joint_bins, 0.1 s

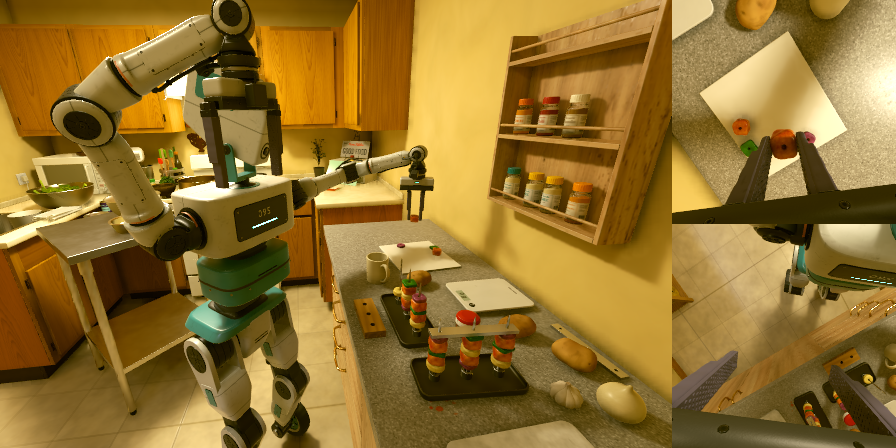R joints 169 24 -128 75 -26 115 -139, 323 -185 1383, 0 0 -100, 0 100 0, 128. L joints 129 79 -113 74 -88 106 -76, 399 593 1085, 0 1 -100, -94 -34 -1, 34. Torso joints 391. Base. Camera 779 -590 1487, -51 79 -33, 84 54 -2

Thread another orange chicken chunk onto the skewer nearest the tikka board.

128 128 128 128 128 128 128 255 127 124 132 138 133 130 128 65 128 128 128 128
